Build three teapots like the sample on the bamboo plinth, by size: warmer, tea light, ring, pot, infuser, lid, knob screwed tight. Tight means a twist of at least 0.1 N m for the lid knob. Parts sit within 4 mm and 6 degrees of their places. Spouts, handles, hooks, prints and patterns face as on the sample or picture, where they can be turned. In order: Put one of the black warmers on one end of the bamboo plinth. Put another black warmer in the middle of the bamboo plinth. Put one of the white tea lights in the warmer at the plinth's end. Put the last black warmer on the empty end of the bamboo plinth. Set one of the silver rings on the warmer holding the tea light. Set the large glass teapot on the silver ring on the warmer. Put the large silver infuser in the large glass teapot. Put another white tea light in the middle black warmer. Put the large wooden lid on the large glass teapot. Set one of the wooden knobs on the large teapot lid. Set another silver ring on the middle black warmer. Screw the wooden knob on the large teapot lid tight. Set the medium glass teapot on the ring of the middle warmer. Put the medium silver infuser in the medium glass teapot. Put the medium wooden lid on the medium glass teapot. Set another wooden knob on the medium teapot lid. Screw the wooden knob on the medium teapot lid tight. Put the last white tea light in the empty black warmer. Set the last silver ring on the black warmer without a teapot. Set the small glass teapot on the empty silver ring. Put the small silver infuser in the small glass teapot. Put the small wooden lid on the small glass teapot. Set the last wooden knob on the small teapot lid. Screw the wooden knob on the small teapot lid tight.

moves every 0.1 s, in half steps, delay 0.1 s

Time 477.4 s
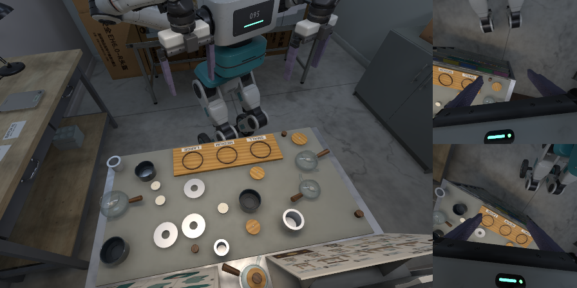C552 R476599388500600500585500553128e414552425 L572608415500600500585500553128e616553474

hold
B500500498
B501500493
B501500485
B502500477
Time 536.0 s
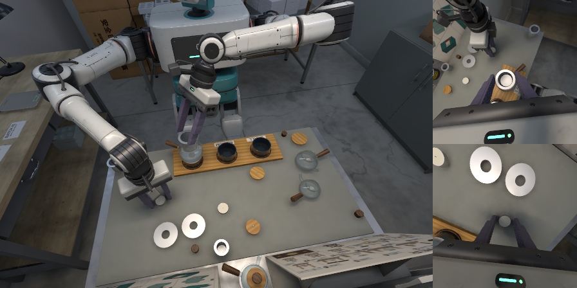C552 R446658314500600500413500451050e391575363 L469621351464588470437500577057e568555384

L500532500
L500528500
L500524500e499504497
L502514501
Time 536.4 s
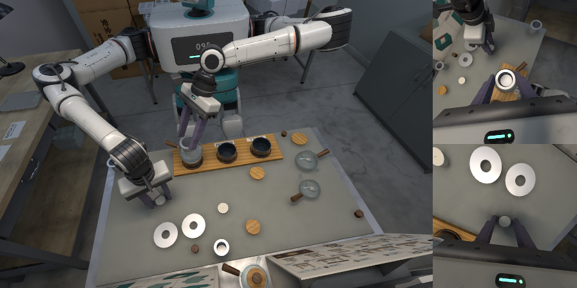C552 R446658315500600500413500451050e391575363 L469627351464588470437500578057e568558382

hold
L500500500
hold
R500500500500500500480 L500500500500500500510
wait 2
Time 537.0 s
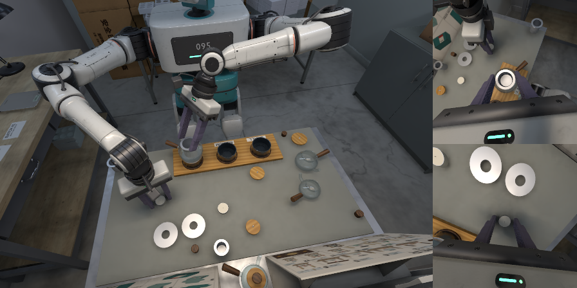C552 R446658315500600500413500451050e391575363 L469629351464588470437500578057e567558382

hold
hold
hold
R500484500500498500500 L504484501500498500500
R502466501500496500500 L512472502503496499500
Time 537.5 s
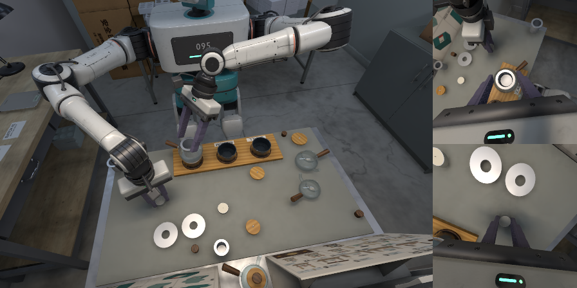C552 R446658315500600500413500451031e391575363 L469628351464588470437500578067e567558382

R503446503500494500500e503470503 L535476508503490497500
R506434506502490501500 L563490513504482495509
R515424511500488500500 L587500518507478492500
R525426519500486500500 L601506521509474491500
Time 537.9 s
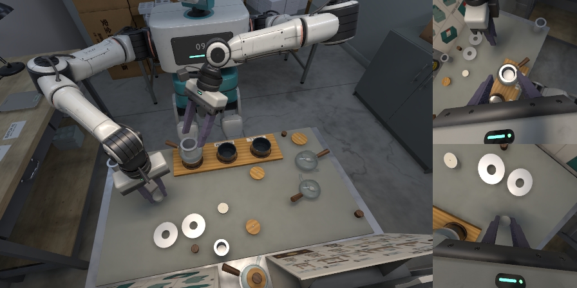C552 R447647315500600500415500447031e391570364 L477624353468590469431500572067e572555386

R539436530500486500500 L606508523511472491500e563492544
R551450538502486501500 L606510523511472491500e563498546
R559464545502488501500 L606510523511474491500e560504548
R564476549500488500500 L604510522511474493500e559508551
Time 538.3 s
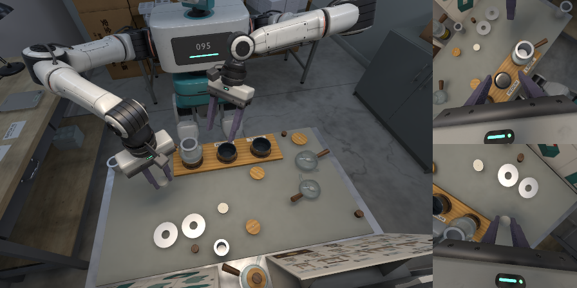C552 R455633321500600500421500438031e394563365 L500626358479593471418500557076e586554395

R565482551500486500500 L604512524511472493500e556512553
R567488552500486500500 L604514524513472494500e555516556
R568494550500486500500 L604514524513474494500
R567496552502488501500 L604514524513474494500
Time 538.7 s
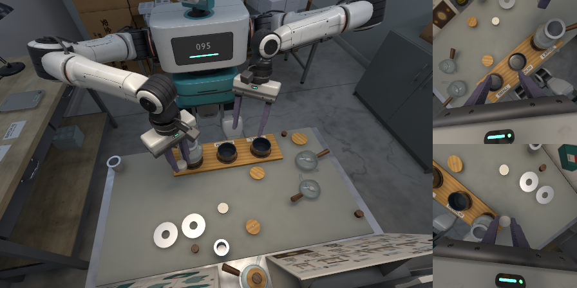C552 R469629332500600499428499431031e401559364 L523628363489596476408499539076e600557407

R567498552503488499500 L603516526513474494500
R567502552501486498500 L601516525514472496500
R567508552500486500500e552490496 L601520525514472496500
R568510550500486500500 L601524525514474496500
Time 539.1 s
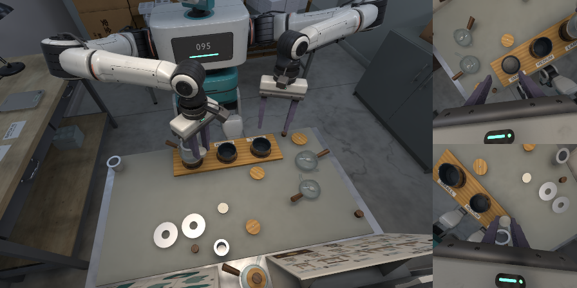C552 R484629344500600500435500424031e412558362 L545631368496599483402499519076e610564421

R566516549501488498500 L599528525513474498500
R560526548501488498500 L592536522511472497500
R547540537500488500500 L578552520511474497500
R532548523500488500500 L558562515511476499500
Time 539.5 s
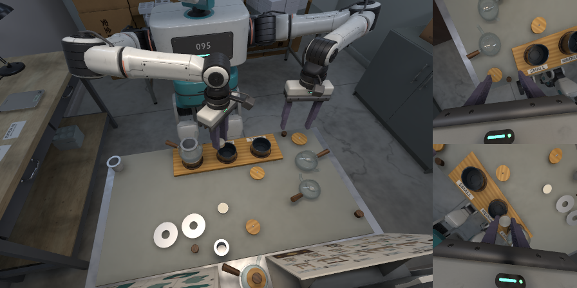C552 R498632355500600500443500418031e424558361 L566638374499600493400499499076e617573435

R516544510501492498500 L533558509509482499500e502510507
R505532504501494498500 L513544504507488498500
R500518500 L502522501503494499500
L500506500500498500500
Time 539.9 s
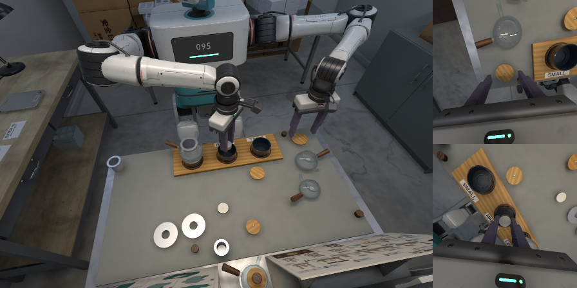C552 R503642358500600500449500414031e429562360 L575650376500600500401500485076e618577438

R500500500 L500500500
hold
hold
hold
R497514501 L500516500
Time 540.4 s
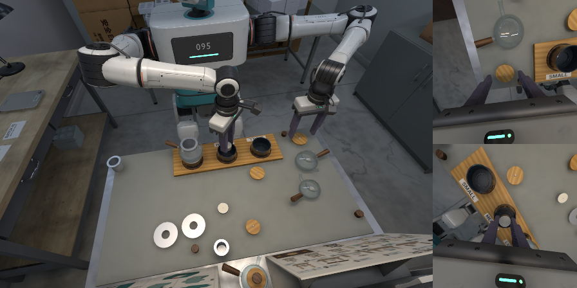C552 R503642358500600500449500414031e429563360 L575651376500600500401500484076e618577438

R497530501 L500530500
R498540499 L500534500
R500542500 L500528500
R500536500 L500516500
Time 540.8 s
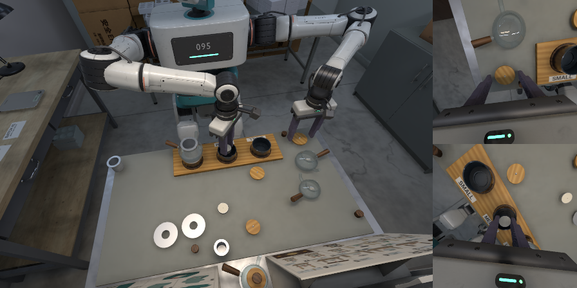C552 R502648358500600500449500414031e429565359 L575656376500600500401500484076e618578437

R500526500
R499514502
hold
R500500500
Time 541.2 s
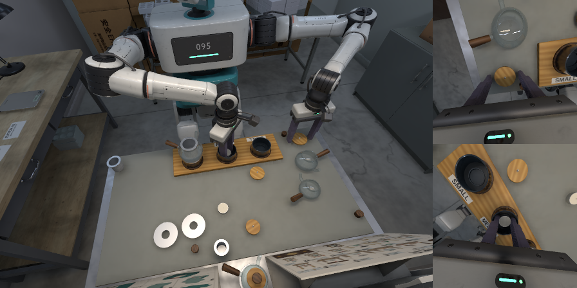C552 R502654358500600500449500414032e429568359 L575658376500600500401500484076e618578437

hold
R500500500500500500504 L500500500500500500480
hold
hold
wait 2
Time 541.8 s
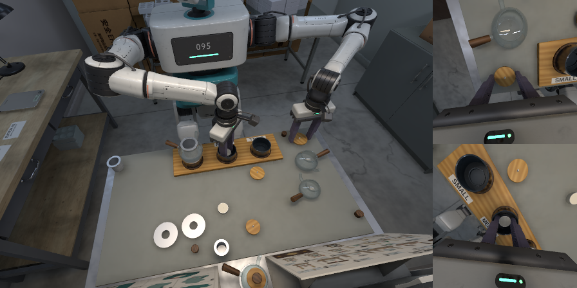C552 R502654358500600500449500414031e429568359 L575658376500600500401500484059e618578437

hold
L500500500500500500496
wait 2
R500482500 L500476500500504500500
R501460498 L498450499500508500500
R501436498499504497500 L492426499500516500500
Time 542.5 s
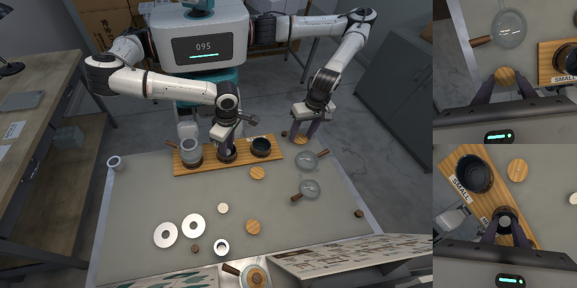C552 R502652358500600500449500414035e429568359 L575656376500600500401500485059e618578437

R496422499499506497500e484456511 L484410497500522500500
R483418494496512494500e466450514 L468406494500524500500
R466424489494518492500 L449412489502526501500
R442440483493520489500 L427430484503526499500e474442441
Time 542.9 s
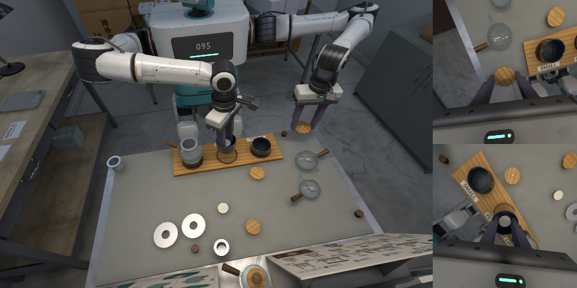C552 R501636357503600498445500417035e425559361 L571638376500600499400500500059e617573436

R425458479491520489500 L411446481500526500500
R417472476491520491500 L403462480500526500500
R413478475492520491500 L399472479499526502500
R411484475492522491500 L398482478499524502500
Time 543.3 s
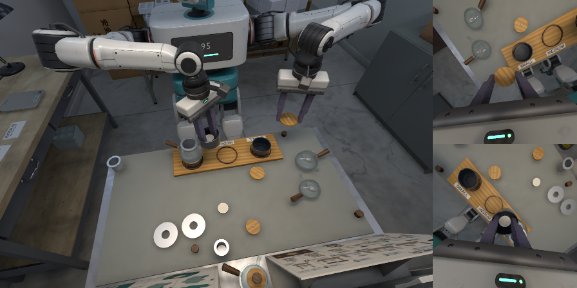C552 R486626353510599490433500426035e404554365 L553625372501600500402501520059e609561421

R411486475490522492500 L396486478499524502500e436462426
R411490475490520492500 L396490478500526500500e431462430
R410490472490520492500 L396492476499526502500
R410492474490520492500e418520555 L396494478499526502500
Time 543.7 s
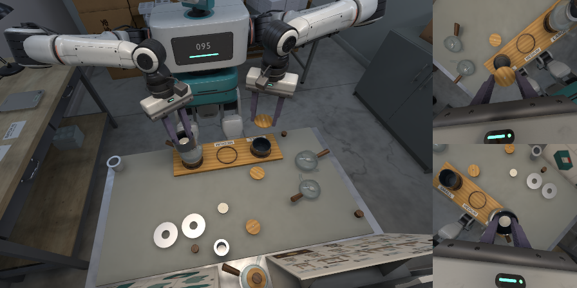C552 R467623347515597481422500438035e382556374 L531622367501600500408501538059e595553404

R410494474489520494500e423522559 L396496478499526502500
R410494474489520494500e429532561 L398496478499526502500
R408496473489522494500e434536564 L398498478499526502500
R408498473489522496500 L396500478499524502500
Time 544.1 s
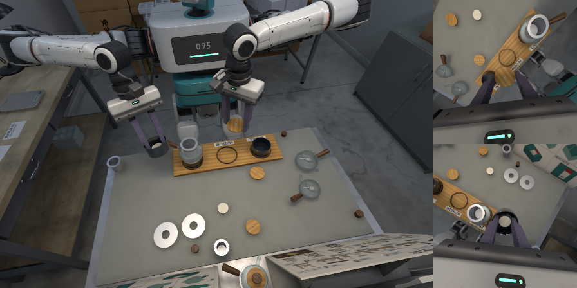C552 R447622342517594471413501451035e365562387 L508621362500600500417500556059e577550391

R411502475489520496500 L395502480499524502500
R415510476489520496500 L399504479497524501500
R425518479489518496500 L408508480497524501500
R452526486492514499500 L431514485500518500500
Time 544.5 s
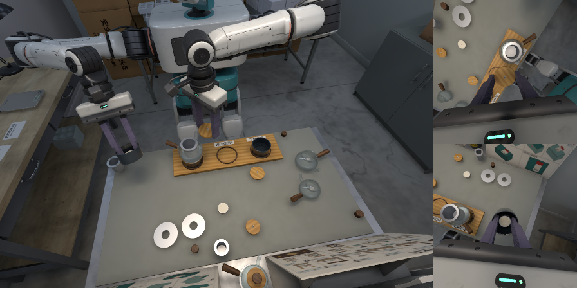C552 R425623335515590459406501467035e351574404 L482621357500600500431500572059e551552381

R477528492494508500500 L457516490500512500500
R495516496 L481510494497506501500
R500504500500502500500
hold
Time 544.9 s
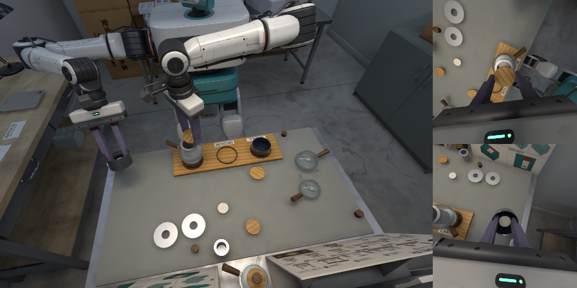C552 R420627334514588455404500471035e350577407 L474624355500600500437500577059e545553379

hold
hold
L496504494507500492500
L491508489514500484500
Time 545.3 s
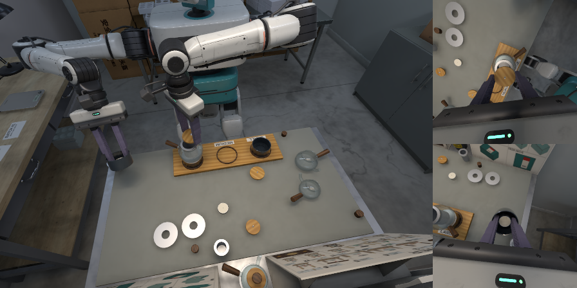C552 R420627334513588455404500472035e350577406 L474624355500600500437500577059e545553379

L489514490517500480500
L492516493514500484500
L495514496
L497512497501500498500
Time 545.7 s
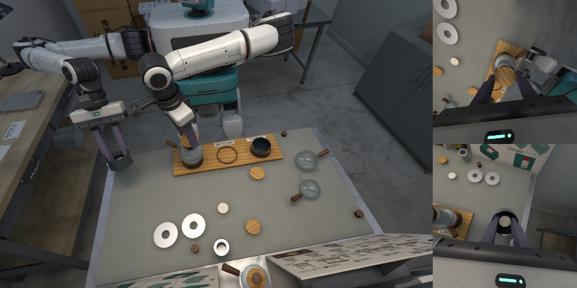C552 R420627334513588455404500472035e350577406 L472626353513599511437499577059e531558378

L497510497
L495508496
L497506497494500506500
L501506498487500515500
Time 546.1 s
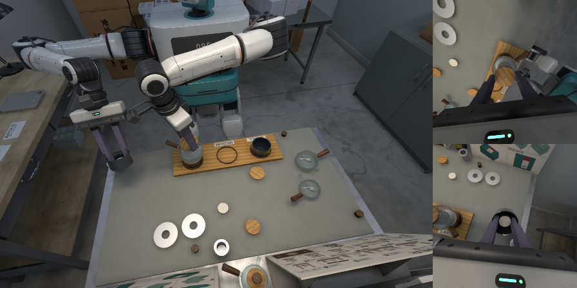C552 R420627334513588455404500472035e350577406 L471628353513598512437500577059e529559378

L502504501485500520500
R500500500 L501504503485500518500
L501502503492500510500
hold
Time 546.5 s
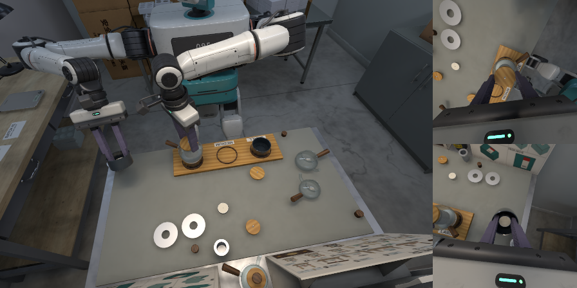C552 R420627334513588455404500472035e350577406 L471630353501600501437500577059e541557378

hold
R500500500500500500504 L500502500500500500510
hold
L500500500
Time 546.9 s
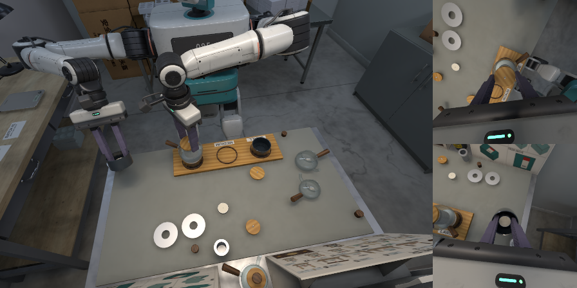C552 R420627334513588455404500472035e350577406 L471630353500600500437500577059e542557378

hold
R500496500 L500496500
R506484502502496501500 L502480501
R515472505504494501500 L507462498499496502500
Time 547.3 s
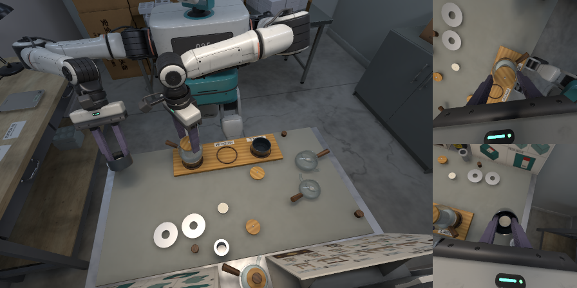C552 R420627334513588455404500472037e350577406 L471630353500600500437500577069e542557378

R536468512506490502500 L529464489497490503500
R559472518508486503500 L554478476494486504500e555482512
R576478519509484503500e537450447 L578494467494482506500e575490515
R581484523511484506500 L592506463494478506468e587500517
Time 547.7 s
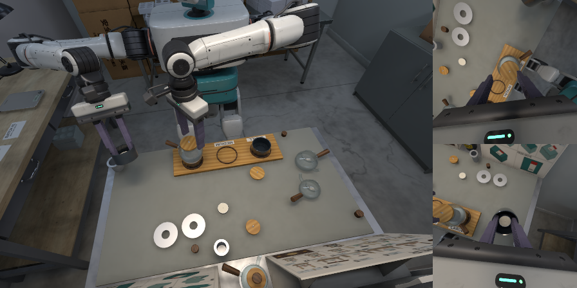C552 R428621336515590460406500465037e353572400 L477623350498600498432500573069e549553380

R583488524511482506500 L597514461494478506500
R583492524509482503500 L597518461494478506500
R583494524509484503500 L596520458492478506500
R583496524509484505500 L598520459492478506500
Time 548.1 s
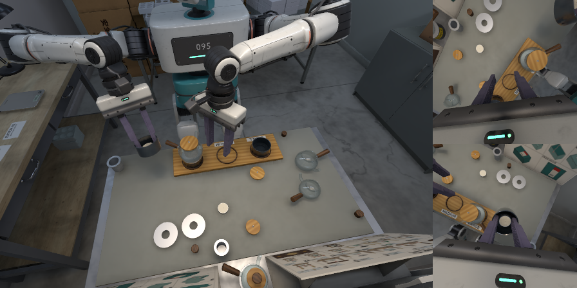C552 R446618341516594469412500453037e365561388 L498625342493599492421500561043e568555384

R585498524509482505500 L597520461490478505500
R585500524511482506500e574468455 L597520461490478505500
R583500524509482505500 L597520461491478503500
R583502524509482505500 L600522460491476503500
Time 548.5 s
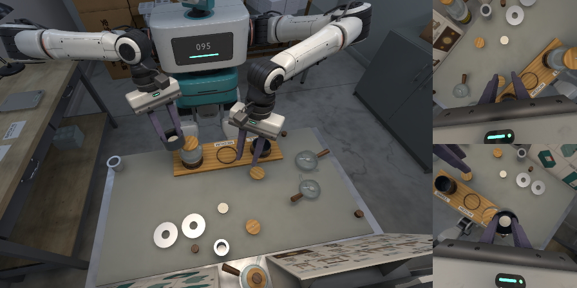C552 R464618347515597479419500442037e381554376 L519630333491598483412500547037e584559391

R581506523508482507500 L598522459491476503500e545516534
R581510523508484507500 L598522459491478503500
R581516523508484507500 L598520459489478503500
R577524522506482506500 L600522460489478501500
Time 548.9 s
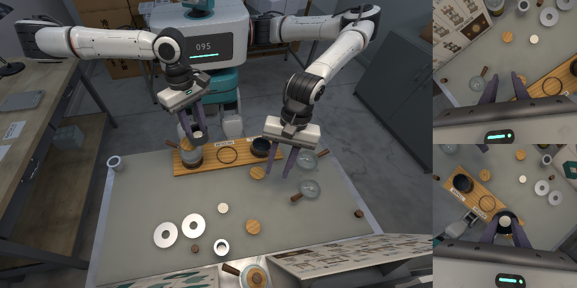C552 R482619352512598487427500432037e400551368 L541635324491596475405499531037e595563398

R571538522506482506500 L599524462489478501500
R561550518506484506500 L597522461489476501500
R546564513506484506500e564524486 L600522460489476501500
R531574508506482506500 L600522460489478501500
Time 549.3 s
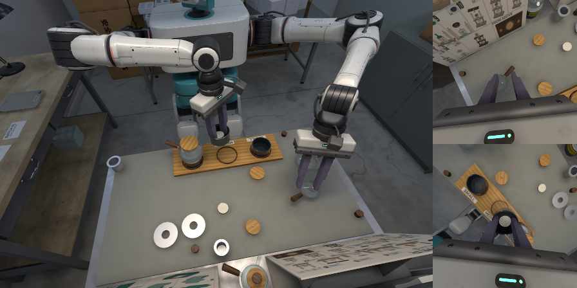C552 R498627356507600494436499423037e418554363 L563640315495594467401500514037e601569404

R517574506506484506500 L599522462489478501500
R507568504504486506500 L600522460488478498500e507516504
R501552503503490505500 L597520461488478498500e504512501
R499536502503494505500 L590518465490480499500e501514498
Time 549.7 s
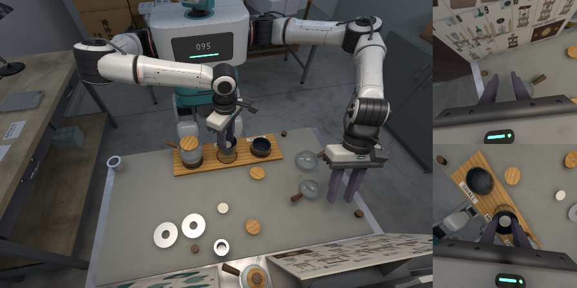C552 R503643358502600499446500416037e427562360 L585645306501591459400500497037e604573406

R500518500 L570516473492484499500
R500504500500498500500 L546510482494488498500
L524504491
hold
